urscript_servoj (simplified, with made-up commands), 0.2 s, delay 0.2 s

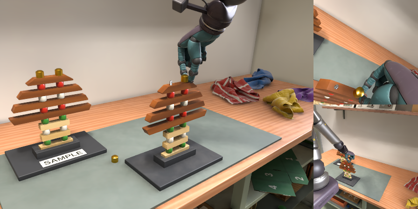R joints -54 27 -46 128 -1 0 34, 469 58 242, 0 0 -100, 97 -26 0, 0, tips 13 37 123, 17 56 124, 6 45 72, -10 41 64, -22 40 59. Torso joints 852. Base. Camera 29 537 394, 71 -62 -33, -64 -77 4
servoj([-0.9410, 0.4659, -0.7949, 2.2397, -0.0225, -0.0040, 0.5859])
rq_move(255)
set_thumb([0.013, 0.037, 0.123])
set_index([0.017, 0.056, 0.124])
set_middle([0.006, 0.045, 0.072])
set_ring([-0.010, 0.041, 0.064])
set_little([-0.022, 0.040, 0.059])
set_torso([0.852])
set_base([0.000, 0.000, 0.0000])

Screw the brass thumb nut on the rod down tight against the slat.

servoj([-0.9417, 0.4699, -0.7932, 2.2405, -0.0205, -0.0065, 0.5880])
rq_move(223)
set_thumb([0.013, 0.028, 0.124])
set_index([0.018, 0.066, 0.125])
set_middle([0.006, 0.044, 0.072])
set_ring([-0.010, 0.041, 0.063])
set_base([0.000, 0.000, 0.0001])
